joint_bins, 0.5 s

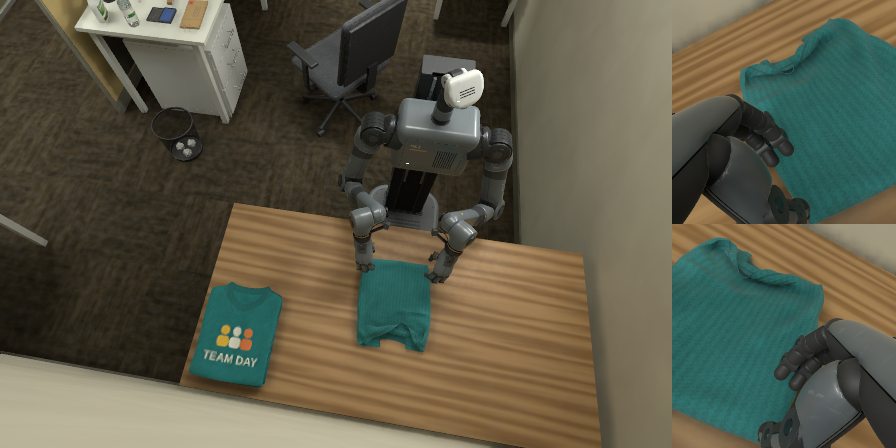R joints 9 16 -13 130 21 -105 34, 478 -159 111, -21 24 -95, 98 1 -22, 43, tips 17 17 123, 26 76 124, 6 77 125, -15 76 121. L joints 15 17 -28 128 19 -102 49, 477 65 112, -21 -25 -95, -98 2 21, 43, tips 17 -17 123, 26 -76 125, 6 -76 124, -15 -76 121. Torso joints 581. Base. Camera 1005 -209 1557, -41 -7 -91, -16 99 0

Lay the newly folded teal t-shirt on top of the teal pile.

112 142 103 141 92 155 124 122 128 128 128 128 128 128 128 128 128 128 128 128 125 141 93 137 83 139 142 122 128 128 128 128 128 128 128 128 128 128 128 128 128 128 128 128
